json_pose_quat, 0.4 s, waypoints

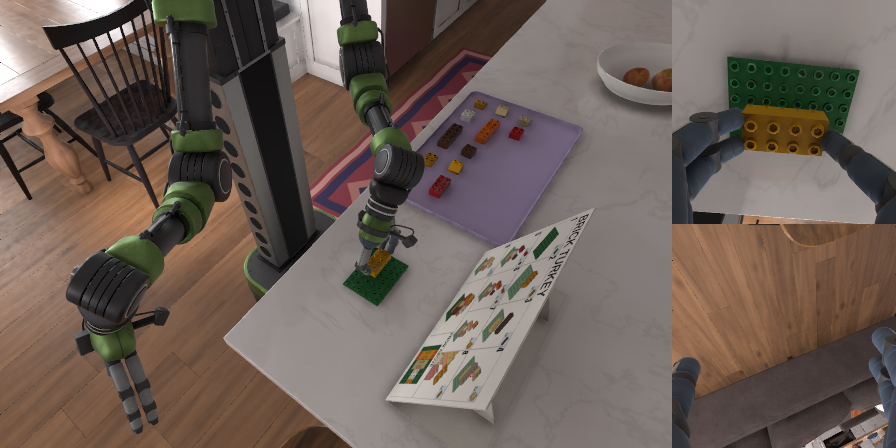R 387 -745 183, 27 -40 -88, 95 -6 32, 126, tips 0 -75 146, 12 74 147, -12 74 147. L 513 -236 67, -1 1 -100, 2 -100 -1, 57, tips 0 37 145, 12 -37 147, -12 -37 147. Base. Camera 827 -681 872, -43 45 -78, 78 63 -7
{"right": {"position": [0.387, -0.745, 0.183], "rotation": [0.246, 0.729, 0.638, -0.030], "gripper": 0.126, "thumb": [0.000, -0.075, 0.146], "index": [0.012, 0.074, 0.147], "middle": [-0.012, 0.074, 0.147]}, "left": {"position": [0.513, -0.236, 0.067], "rotation": [0.004, -1.000, -0.010, 0.003], "gripper": 0.057, "thumb": [0.000, 0.037, 0.145], "index": [0.012, -0.037, 0.147], "middle": [-0.012, -0.037, 0.147]}, "base": [0.000, 0.000, 0.000]}

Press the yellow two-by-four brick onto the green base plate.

{"right": {"position": [0.386, -0.744, 0.184]}, "left": {"position": [0.515, -0.242, 0.055], "rotation": [0.001, -1.000, -0.011, 0.001], "gripper": 0.042, "thumb": [0.000, 0.007, 0.135], "index": [0.012, -0.012, 0.141], "middle": [-0.012, -0.012, 0.141]}}
